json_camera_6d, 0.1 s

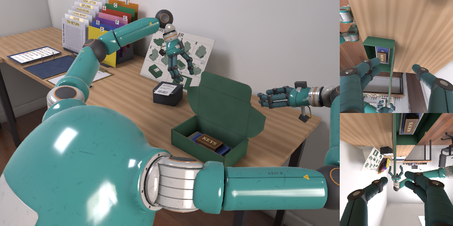R 318 -58 992, -68 -7 73, -68 41 -60, 36, tips 0 -27 146, 12 26 146, -12 26 146. L 62 -157 1235, 36 91 20, 62 -40 68, 69, tips 0 44 145, 12 -43 147, -12 -42 147. Base. Camera 1487, 0 -86 -51
{"right": {"position": [0.318, -0.058, 0.992], "rotation": [0.260, 0.909, 0.326, -0.685, 0.411, -0.602], "gripper": 0.036, "thumb": [0.000, -0.027, 0.146], "index": [0.012, 0.026, 0.146], "middle": [-0.012, 0.026, 0.146]}, "left": {"position": [0.062, -0.157, 1.235], "rotation": [-0.696, 0.119, 0.708, 0.620, -0.398, 0.676], "gripper": 0.069, "thumb": [0.000, 0.044, 0.145], "index": [0.012, -0.043, 0.147], "middle": [-0.012, -0.042, 0.147]}, "base": [0.000, 0.000, 0.000]}

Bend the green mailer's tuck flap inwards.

{"right": {"position": [0.316, -0.058, 0.994], "rotation": [0.260, 0.909, 0.325, -0.685, 0.411, -0.602], "gripper": 0.030, "thumb": [0.000, -0.022, 0.146], "index": [0.012, 0.022, 0.146], "middle": [-0.012, 0.022, 0.146]}, "left": {"position": [0.063, -0.157, 1.234], "rotation": [-0.697, 0.119, 0.708, 0.619, -0.398, 0.677], "gripper": 0.064, "thumb": [0.000, 0.040, 0.145], "index": [0.012, -0.039, 0.147], "middle": [-0.012, -0.038, 0.147]}, "base": [0.000, 0.000, 0.000]}
